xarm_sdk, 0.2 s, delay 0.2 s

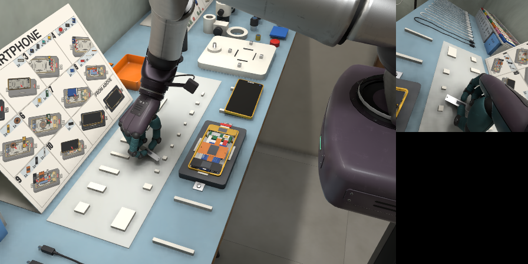R 523 -30 16, -11 4 -99, 34 94 0, 2, tips 17 34 106, 18 58 108, 7 44 65, -9 41 58, -22 41 52. Camera 189 556 674, 25 -71 -66, -94 -34 1
arm.set_servo_cartesian([523.0, -29.9, 15.8, 179.8, -6.8, 160.1])
arm.set_gripper_position(20)
arm.move_thumb(17.3, 33.8, 106.2)
arm.move_index(18.2, 58.5, 108.3)
arm.move_middle(6.6, 43.6, 65.3)
arm.move_ring(-9.5, 40.8, 58.3)
arm.move_little(-21.6, 40.7, 52.4)

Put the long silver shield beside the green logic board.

arm.set_servo_cartesian([464.4, -71.3, 40.8, 179.6, -8.8, 167.9])
arm.set_gripper_position(3)
arm.move_thumb(17.6, 37.9, 104.4)
arm.move_index(18.5, 54.6, 106.4)
arm.move_middle(6.6, 44.6, 64.3)
arm.move_ring(-10.5, 41.8, 57.3)
arm.move_little(-21.4, 40.7, 52.0)
